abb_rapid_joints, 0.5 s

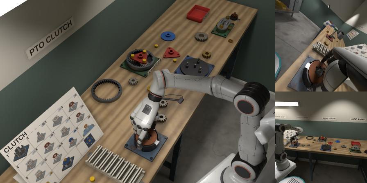R joints -12 8 108 16 85 -138, 471 228 69, 3 4 -100, -31 95 3, 67, tips 21 6 177, 21 127 178, 9 63 94, -14 59 84, -31 58 76. Torso joints 399. Base. Camera -159 778 1275, 53 -42 -73, -62 -78 0
MoveAbsJ [-11.7,8.1,108.1,16.5,85.1,-138.0], vmax, fine, tool0;
g_MoveTo 67.4;
Set_thumb [21.5,5.9,176.6];
Set_index [21.4,126.6,178.1];
Set_middle [8.8,62.7,93.9];
Set_ring [-14.3,58.7,84.1];
Set_little [-30.7,58.1,75.9];
Set_torso [398.9];
Set_base [0.0,0.0,0.0];

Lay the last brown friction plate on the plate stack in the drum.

MoveAbsJ [-11.7,8.2,108.1,16.5,85.2,-138.0], vmax, fine, tool0;
g_MoveTo 71.1;
Set_thumb [21.5,4.1,176.6];
Set_index [21.4,129.5,178.0];
Set_middle [8.7,62.7,93.8];
Set_ring [-13.7,58.2,84.6];
Set_little [-30.0,57.5,76.3];
Set_base [0.0,-0.1,0.0];
